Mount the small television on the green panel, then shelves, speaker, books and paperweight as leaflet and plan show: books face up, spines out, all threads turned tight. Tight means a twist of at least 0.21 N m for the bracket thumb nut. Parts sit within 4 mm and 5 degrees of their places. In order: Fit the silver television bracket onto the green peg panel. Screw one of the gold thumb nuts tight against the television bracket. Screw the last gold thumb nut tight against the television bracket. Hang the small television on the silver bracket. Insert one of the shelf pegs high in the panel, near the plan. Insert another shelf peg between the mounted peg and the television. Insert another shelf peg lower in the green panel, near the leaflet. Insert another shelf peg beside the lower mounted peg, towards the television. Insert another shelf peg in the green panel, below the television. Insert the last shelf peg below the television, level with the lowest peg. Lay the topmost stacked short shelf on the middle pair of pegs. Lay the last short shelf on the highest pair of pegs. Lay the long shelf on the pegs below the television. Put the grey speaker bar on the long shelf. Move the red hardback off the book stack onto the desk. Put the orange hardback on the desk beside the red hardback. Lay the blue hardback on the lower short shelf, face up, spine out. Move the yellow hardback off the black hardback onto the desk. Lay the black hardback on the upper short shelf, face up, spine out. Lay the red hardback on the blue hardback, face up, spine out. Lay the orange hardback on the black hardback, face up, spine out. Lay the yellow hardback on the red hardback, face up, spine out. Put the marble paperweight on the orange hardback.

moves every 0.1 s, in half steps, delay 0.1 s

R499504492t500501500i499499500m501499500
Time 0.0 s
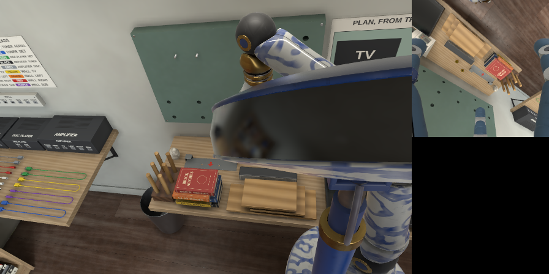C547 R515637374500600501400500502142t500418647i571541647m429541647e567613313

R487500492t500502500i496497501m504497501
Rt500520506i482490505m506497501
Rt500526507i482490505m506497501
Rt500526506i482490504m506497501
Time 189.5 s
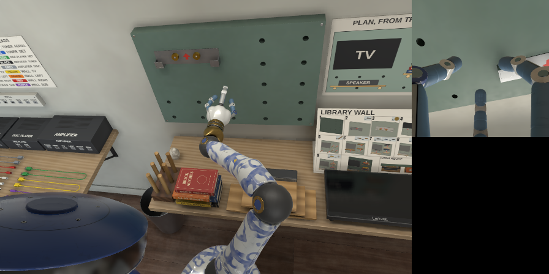C547 R487687468522499598434426514056t500464647i531518647m469518646e515668339

R500542500e500542500
R500540500e499542498
R500540500e500542500
R500540500e500540500
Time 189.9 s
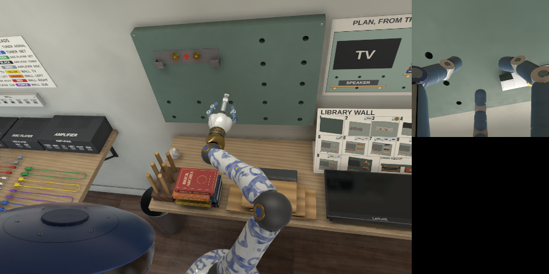C547 R487696468522499598434426514056t500464647i531518647m469518646e515677339

R500538500e500540500
R500538500e499540498
R502540499e499542498
R502538499e499540496
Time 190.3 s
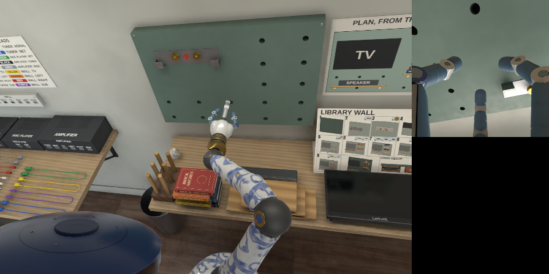C547 R488705468522499598434426514056t500464647i531518647m469518646e515686339

R500528500e496538495
R498516501e497524497
hold
hold
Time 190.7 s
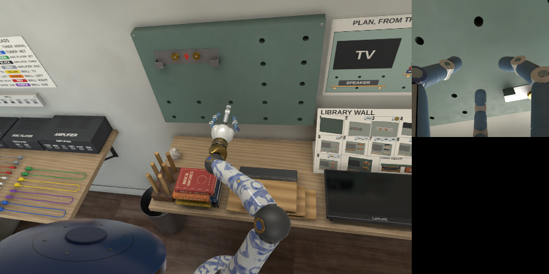C547 R487710468522499598434426514056t500464647i531518647m469518646e515693338

hold
hold
R506502498
R528508495496508506500
R552514491489516512500
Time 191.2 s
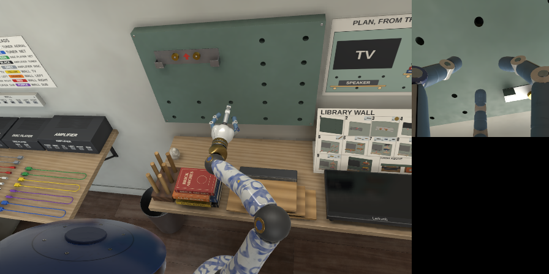C547 R488710467522499598434426514056t500464647i531518647m469518646e515693338

R576520487486522515500
R592524484483526518500
R599528480480530523500
R598532472480530523500
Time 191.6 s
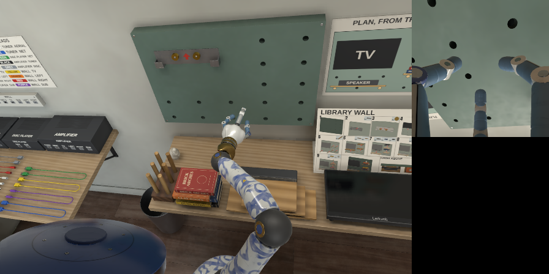C547 R504715465536511593446422530056t500464647i531518647m469518646e515692334

R596534466481532525500
R592536461479532526500
R588538454480532528500
R585540446480532528500e517508488
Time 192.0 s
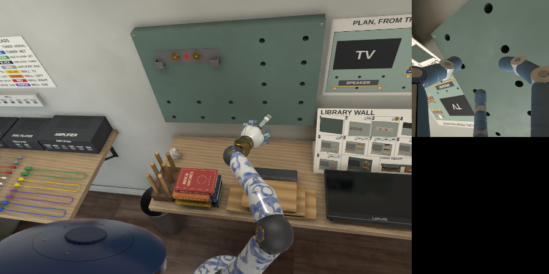C547 R525723457551533580470420552056t500464647i531518647m469518646e515692330

R578544443480534530500e522512489
R572546438480534530500e522512489
R565548430479534532500e521512487
R561548425480536534500e521512487
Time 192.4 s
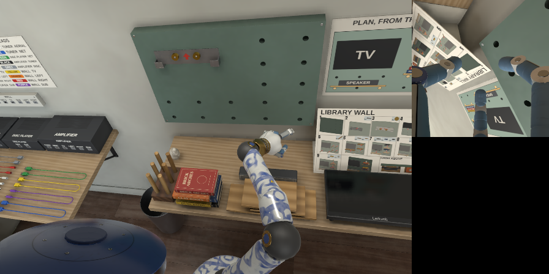C547 R542733444558555560502425566056t500464647i531518647m469518646e519694326

R554550421480536536500e520514485
R546550415480538536500e522516484
R538550412481538538500
R529552408482540542500
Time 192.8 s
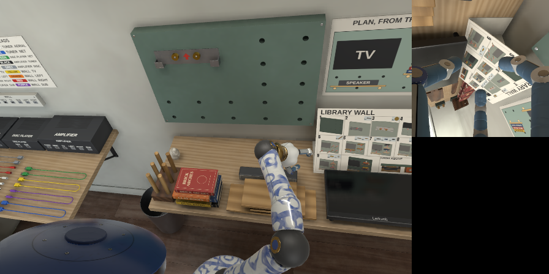C547 R554745426553577536538440571056t500464647i531518647m469518646e524697322

R519550405483542546500
R508550405483544550500e526522477
R499548408483546552500e530526475
R490544413487548555500e528528470
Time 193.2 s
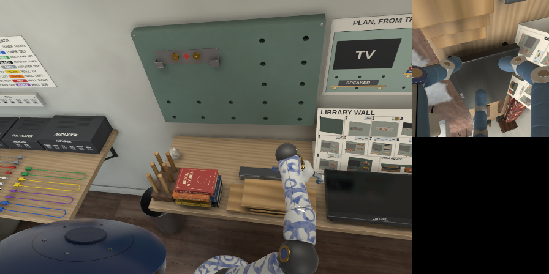C547 R557756405531594514574467559056t500464647i531518647m469518646e529700316

R482538422491548556500e527530466
R477532432493548555500e525532462
R475528443497550556500
R476522453502550556500
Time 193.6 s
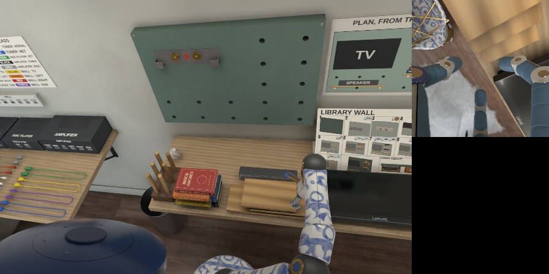C547 R552764388493600503595506530056t500464647i531518647m469518646e534707308

R482516466504550556500
R489514478508550554500e522546453
R499510490513552551500e522552446
R509508497516552549500
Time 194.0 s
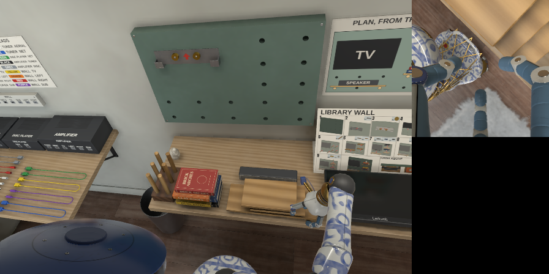C547 R547768381457589516590544496056t500464647i531518647m469518646e538714298

R522508503520554546500
R537508504521556544500
R554510503524556541500
R570512502527556535500e503570438
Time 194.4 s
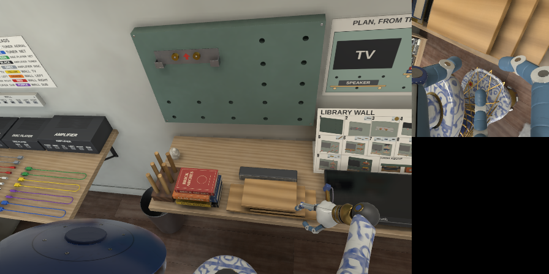C547 R551768382442566548562574473056t500464647i531518647m469518646e540725286

R585516497529558530500
R596520489530560528500
R599526482528556522500
R599528474525554517500e486572452
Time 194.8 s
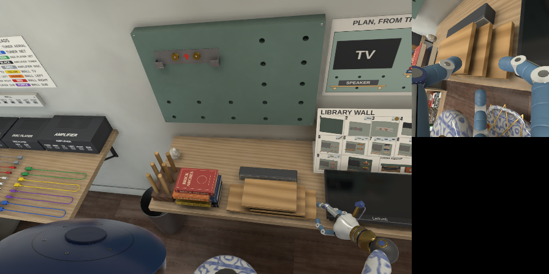C547 R570771382457539581528592471056t500464647i531518647m469518646e540740273

R596530466523550513500
R594532460522548510500
R591534455519544506500
R582534454516540505500
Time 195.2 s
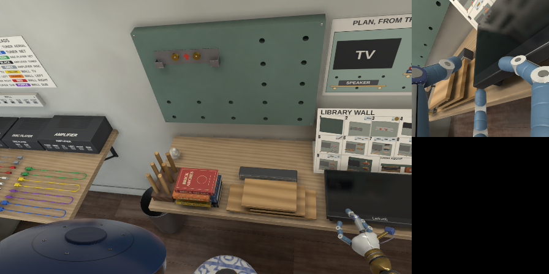C547 R592776376487519597507598482056t500464647i531518647m469518646e537754264

R570532456514536504500e481560475
R558526460511532503500
R546520468509524501500
R534516476506518500500
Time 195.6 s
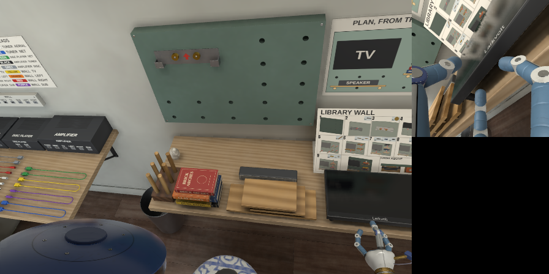C547 R608783366513508599499600492056t500464647i531518647m469518646e533767259

R519510487
hold
hold
hold
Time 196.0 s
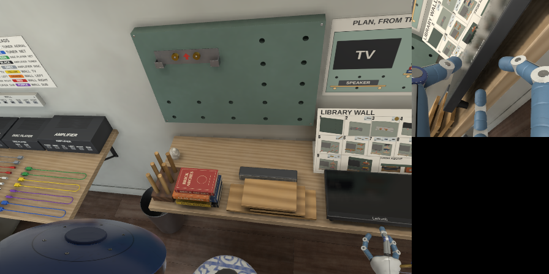C547 R613785363520506598499600495056t500464647i531518647m469518646e532770258

R510508518500502500500
R523514537
R524514547
R520508546
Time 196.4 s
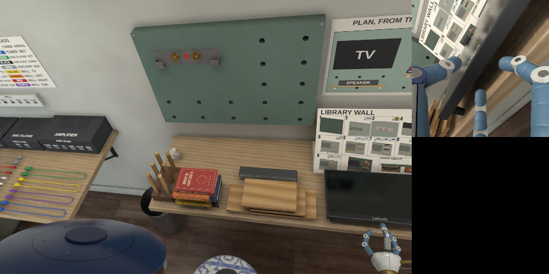C547 R616787368521505598498600495056t500464647i531518647m469518646e535771261

R513502546
R511500545502502499500
R509498546
R509500547e520512529
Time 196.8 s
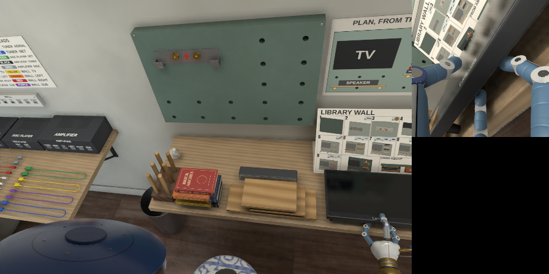C547 R619788378521505598499600495056t500464647i531518647m469518646e541772268

R509500547
R511500545
R510498543499500498500
R509498539
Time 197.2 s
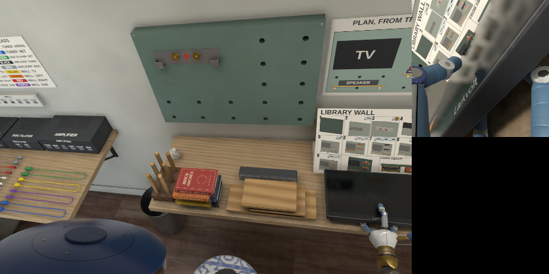C547 R622788388521505598499600495056t500464647i531518647m469518646e545774275

R506498530
R504500520
R503500516
R503498514
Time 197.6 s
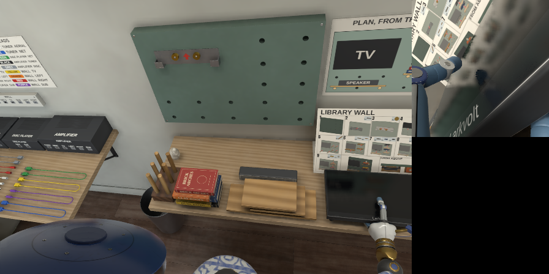C547 R623788394521505598499600495056t500464647i531518647m469518646e548774280

R501498508
R499498504
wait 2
Rt500512502i491495501m508495502
Rt500517499
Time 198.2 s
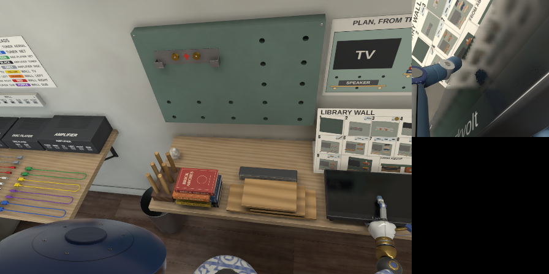C547 R623788395522504598499600496056t500464647i531518647m469518646e549774281

Rt500525491i493495501m506496501
Rt500528485i501498501m499498501
Rt500528484i505498501m495499501
Rt500527483i506498501m494499501
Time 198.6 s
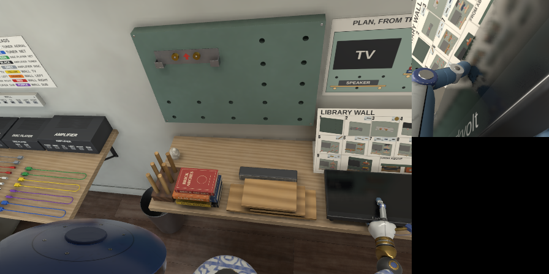C547 R623788395521504598499600496038t500478646i525516648m475515648e549775281

Rt500527483i506497501m494499501
Rm495498500
Rm497497500
hold
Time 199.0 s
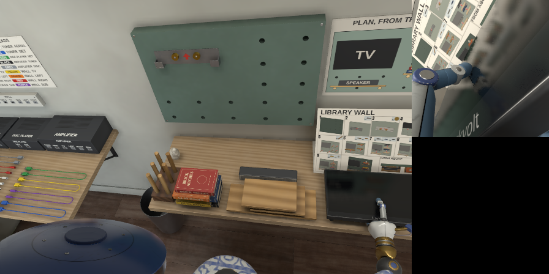C547 R623787395521502598499600498043t500480645i530517649m470517650e549776281

hold
R498488501497500499500
R496474501504500499500
R496460499508500497500
R496450495507500496500
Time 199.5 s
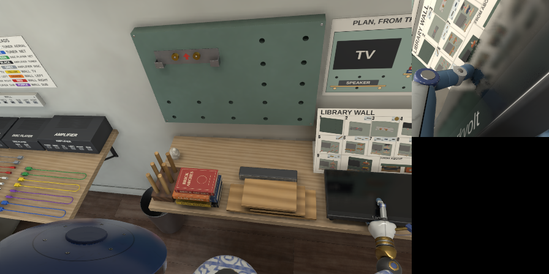C547 R623785395521499598500600501044t500484643i530521650m469521650e548777281

R496438489511498496500i501487499m499488499
R494426481515498495500i501482499m500483499
R493418479518500496500t500515488e491508486
R495416478520500496500t500517487i500481500e492512490
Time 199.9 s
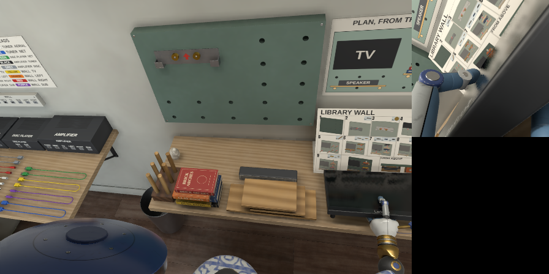C547 R622774393521491597502600508049t500492639i531531650m469533649e547775279

R493418479516500497500t500517486m499478500
R494414477512500498500t500517486
R494404483
R495396491
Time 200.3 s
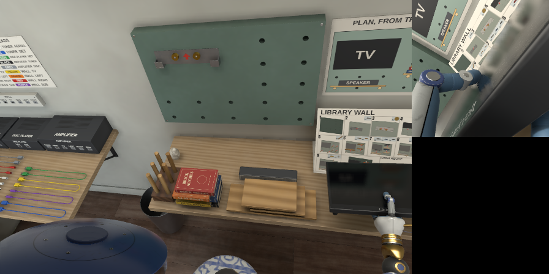C547 R621757388521483596504599516048t500493638i531532650m470533649e546772275

R497390497506500498500
R500388500
R499392504
R499396504e501452515
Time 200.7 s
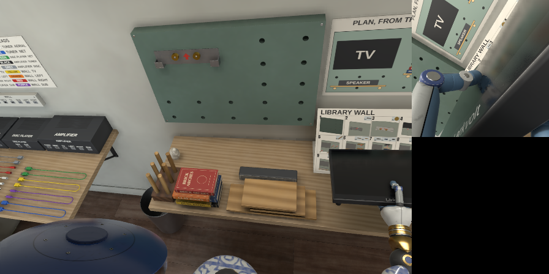C547 R621734387520482596504598517048t500494637i531532650m469533649e546757275

R499404504
R499416503
R499432504
R501446502
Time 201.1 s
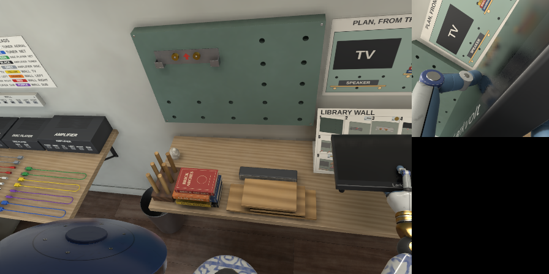C547 R621715388520482596504598517048t500494637i531532650m469533649e545745279

R499468503
hold
hold
R499492498
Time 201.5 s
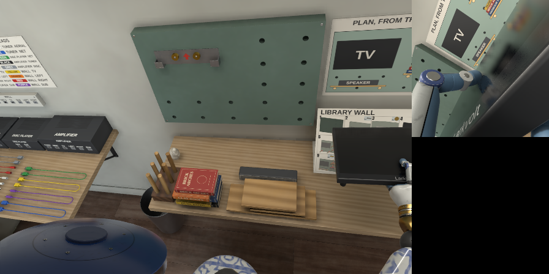C547 R621709389520482596504598518048t500494637i531532650m469533649e545740281

hold
hold
R498494501e496490501
Re488468502
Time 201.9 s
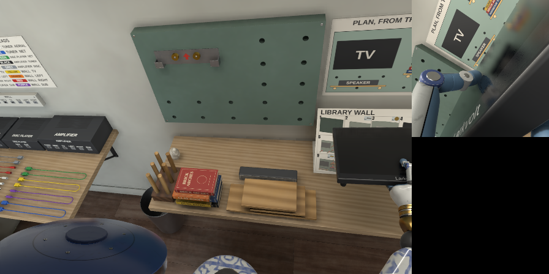C547 R621709388520482596504598518048t500494637i531532650m469533649e545740281

R497494499e485456505
Re482452510
R498494501503500501500e482450515
R498492501e482448521
